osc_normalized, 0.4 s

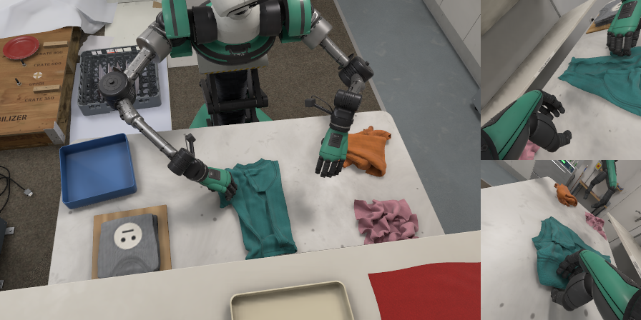R 594 -140 19, 1 0 -100, 16 99 0, 30, tips 15 25 124, 21 69 125, 4 69 125, -12 70 122, -28 72 109. L 617 182 121, 0 1 -100, -88 47 0, 36, tips 15 -22 124, 21 -72 126, 4 -72 126, -13 -72 122, -28 -74 110. Base. Camera 1155 -194 1093, -52 11 -85, 18 98 2

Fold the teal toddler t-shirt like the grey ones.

[0.002, -0.004, -0.026, 0.000, 0.000, 0.000, 0.38, 0.000, 0.000, 0.000, -0.006, 0.000, 0.000, -0.006, 0.004, 0.004, 0.000, 0.000, 0.000, 0.000, 0.000, 0.000, 0.000, 0.000, 0.000, 0.000, 0.000, 0.000, 0.25, 0.000, 0.000, 0.000, 0.000, 0.000, 0.000, 0.000, 0.000, 0.000, 0.000, 0.000, 0.000, 0.000, 0.000, 0.000, 0.000, 0.000, 0.000]
